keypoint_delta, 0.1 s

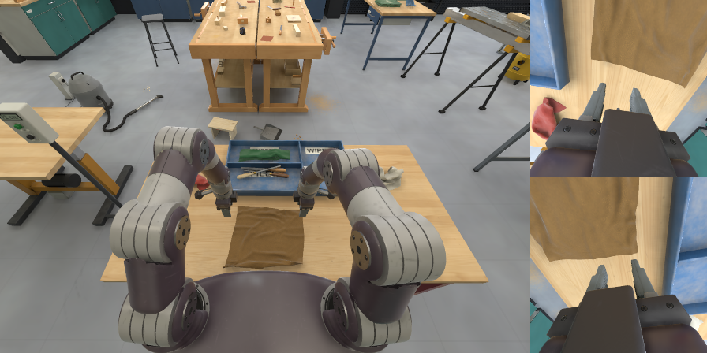R 154 764 432, 0 100 1, 0 -1 100, 45. L -153 763 428, 0 100 0, 0 0 -100, 45. Base. Head 0 52. Camera 1679, 0 79 62, 100 0 0

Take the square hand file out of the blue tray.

R501503505499499499499500499 L501502505499500499499501499 B542498500
